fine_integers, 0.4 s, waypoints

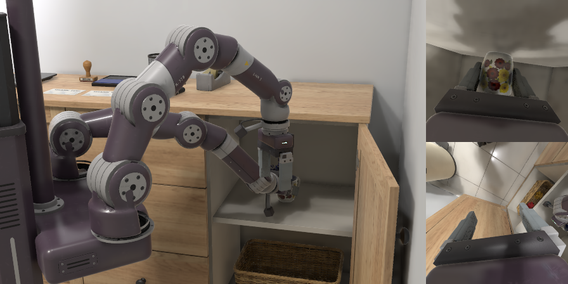R 487 -122 678, 0 0 -100, 10 99 0, 94. L 746 191 485, 77 45 -46, -51 86 1, 66. Camera -266 -1209 1191, 45 84 -30, 88 -48 -2
48668,-12200,67799,1578,31361,-50,9400,74605,19097,48451,-5375,19896,3367,6572

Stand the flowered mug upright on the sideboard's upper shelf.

48655,-12201,67802,1578,31366,-56,9400,75149,19551,48207,-5420,19826,3372,6002
